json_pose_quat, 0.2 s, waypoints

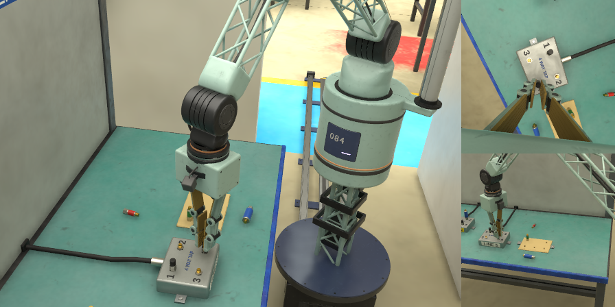R 905 15 962, 0 0 -100, 0 -100 0, 12. Base. Camera 1625 582 1771, -69 -49 -53, -60 80 5
{"arm": {"position": [0.905, 0.015, 0.962], "rotation": [0.001, 1.000, 0.001, 0.000], "gripper": 0.012}, "base": [0.000, 0.000, 0.000]}

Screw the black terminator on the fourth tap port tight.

{"arm": {"rotation": [0.001, 0.983, -0.181, 0.000], "gripper": 0.000}}
